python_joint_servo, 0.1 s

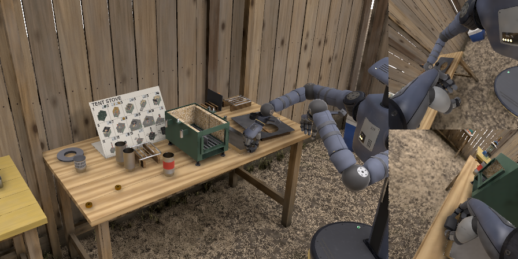R joints 60 72 -70 101 80 -46 0, 543 -349 741, 0 0 -100, 89 46 0, 21, tips 15 22 125, 15 72 125, 6 43 74, -10 40 66, -21 39 59. L joints 85 27 -58 109 113 -80 -21, 376 -16 989, -4 -9 -100, 28 95 -10, 20, tips 15 -29 124, 21 -64 125, 4 -64 125, -12 -65 122, -28 -67 110. Torso joints 530. Base. Camera 1110 1483 1836, -12 -88 -46, -99 14 1
right.servo_j([1.046, 1.264, -1.222, 1.756, 1.394, -0.802, -0.003])
right.gripper.move(0.021)
right.move_thumb(0.015, 0.022, 0.125)
right.move_index(0.015, 0.072, 0.125)
right.move_middle(0.006, 0.043, 0.074)
right.move_ring(-0.010, 0.040, 0.066)
right.move_little(-0.021, 0.039, 0.059)
left.servo_j([1.489, 0.471, -1.004, 1.902, 1.969, -1.404, -0.360])
left.gripper.move(0.020)
left.move_thumb(0.015, -0.029, 0.124)
left.move_index(0.021, -0.064, 0.125)
left.move_middle(0.004, -0.064, 0.125)
left.move_ring(-0.012, -0.065, 0.122)
left.move_little(-0.028, -0.067, 0.110)
torso.move(0.530)
base.move(0.000, 0.000, 0.000)

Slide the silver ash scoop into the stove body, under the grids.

right.gripper.move(0.014)
right.move_thumb(0.015, 0.027, 0.125)
right.move_index(0.015, 0.067, 0.125)
right.move_middle(0.006, 0.043, 0.075)
left.move_thumb(0.014, -0.029, 0.124)
